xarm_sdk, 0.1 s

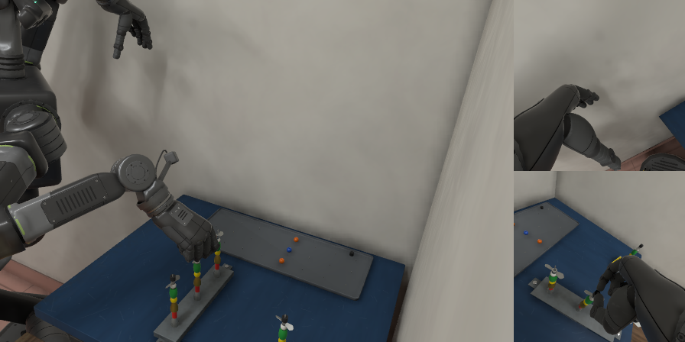R 263 -542 138, 15 11 -98, 59 -80 0, 0, tips 18 36 106, 20 56 108, 6 44 69, -10 40 62, -21 39 55. L 297 -96 469, 1 10 -99, -85 -52 -6, 96, tips 15 12 123, 21 -106 124, 4 -106 125, -13 -107 122, -28 -104 102. Base. Camera -30 -1172 693, 50 74 -45, 84 -54 6
right.set_servo_cartesian([263.5, -542.1, 138.3, 179.8, -10.6, 36.5])
right.set_gripper_position(0)
right.move_thumb(17.6, 35.6, 105.7)
right.move_index(19.6, 55.7, 108.2)
right.move_middle(6.4, 43.5, 68.8)
right.move_ring(-9.9, 39.9, 61.5)
right.move_little(-20.8, 39.4, 55.0)
left.set_servo_cartesian([297.2, -95.8, 469.0, -176.4, 4.8, -58.2])
left.set_gripper_position(850)
left.move_thumb(15.0, 12.0, 123.1)
left.move_index(21.1, -105.7, 124.2)
left.move_middle(4.0, -106.2, 125.3)
left.move_ring(-12.5, -106.9, 121.5)
left.move_little(-28.1, -104.4, 102.2)
base.move(0.0, 0.0, 0.0)

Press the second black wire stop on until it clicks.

right.set_servo_cartesian([263.0, -540.8, 129.7, 179.9, -10.5, 36.5])
right.move_thumb(18.7, 45.4, 100.7)
right.move_index(20.8, 44.9, 101.8)
right.move_middle(6.4, 43.5, 65.8)
right.move_ring(-10.0, 40.1, 59.3)
right.move_little(-20.8, 39.4, 53.9)
left.set_servo_cartesian([297.2, -95.4, 469.0, -176.5, 4.8, -58.2])
base.move(0.1, 0.0, 0.0)
